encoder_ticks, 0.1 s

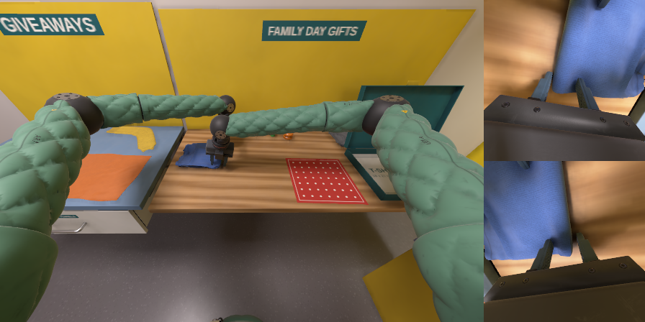R joints 92 23 -99 109 79 -71 88, 706 106 19, 17 17 -97, 2 -99 -17, 46. L joints 94 28 -102 86 97 -94 -123, 836 107 20, -18 17 -97, 2 99 17, 46. Torso joints 540. Base. Head 0 40. Camera 149 1 508, 76 0 -65, 0 -100 0
3097,2309,919,3283,2945,1242,3047,46,3117,2367,884,3026,3152,984,649,46,540,0,0,2048,2047,2504

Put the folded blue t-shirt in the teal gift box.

3095,2309,921,3282,2945,1246,3047,39,3120,2365,880,3028,3145,981,654,39,540,0,0,2048,2047,2504
